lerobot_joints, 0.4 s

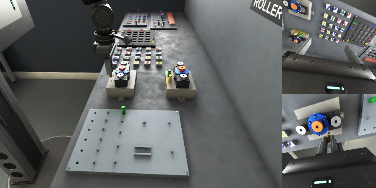R joints 110 -2 -122 102 -55 13 17, 465 -19 83, 0 0 -100, -9 -100 0, 12. L joints 132 15 -130 76 -75 46 143, 590 230 332, 0 0 -100, 0 100 0, 110. Torso joints 758. Base. Camera 573 -646 449, 2 79 -62, 100 -3 -2
{"right_j1.pos": 109.6, "right_j2.pos": -1.8, "right_j3.pos": -121.7, "right_j4.pos": 102.3, "right_j5.pos": -54.6, "right_j6.pos": 12.9, "right_j7.pos": 17.4, "right_grip.pos": 11, "left_j1.pos": 132.3, "left_j2.pos": 14.9, "left_j3.pos": -130.4, "left_j4.pos": 76.3, "left_j5.pos": -74.8, "left_j6.pos": 45.6, "left_j7.pos": 142.7, "left_grip.pos": 100, "t1.pos": 758.5, "forward.pos": 0.0, "left.pos": 0.0, "turn_left.pos": 0.0}

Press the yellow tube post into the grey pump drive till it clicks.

{"right_j1.pos": 108.2, "right_j2.pos": -1.8, "right_j3.pos": -122.3, "right_j4.pos": 101.8, "right_j5.pos": -54.2, "right_j6.pos": 11.5, "right_j7.pos": 17.1, "right_grip.pos": 0, "left_j1.pos": 132.2, "left_j2.pos": 14.7, "left_j3.pos": -130.4, "left_j4.pos": 76.1, "left_j5.pos": -74.8, "left_j6.pos": 45.7, "left_j7.pos": 142.6, "left_grip.pos": 100, "t1.pos": 758.5, "forward.pos": 0.1, "left.pos": 0.0, "turn_left.pos": 0.0}
